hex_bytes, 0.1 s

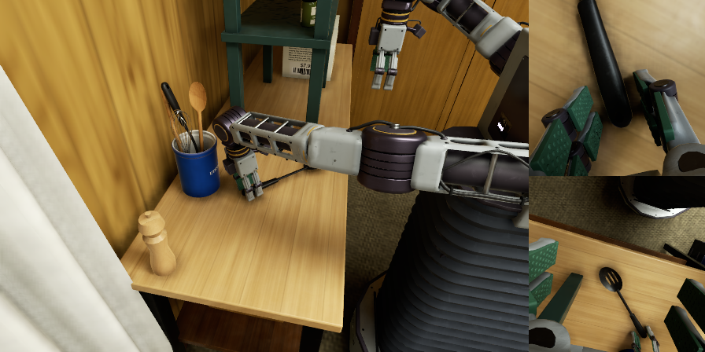R 315 370 862, 0 100 0, -21 0 -98, 112. L -44 651 736, 16 98 9, 52 0 -85, 46. Camera 1514, 0 64 77, 100 0 0

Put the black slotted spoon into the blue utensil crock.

8098007FD8008008000027FE80380180080080097E
